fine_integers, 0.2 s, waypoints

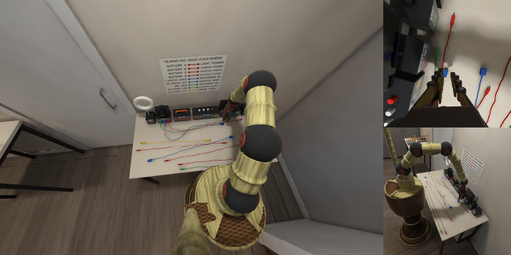R 614 -189 88, 1 -2 -100, -94 -34 0, 19. Base. Head -6 61. Camera 45 182 1051, 48 -5 -88, -11 -99 0
61412,-18888,8836,25602,-17977,385,1899,0,0,0,-1085,10651

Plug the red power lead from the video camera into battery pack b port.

61879,-24536,8735,24512,-19347,407,1900,2,2,1,-1091,10651
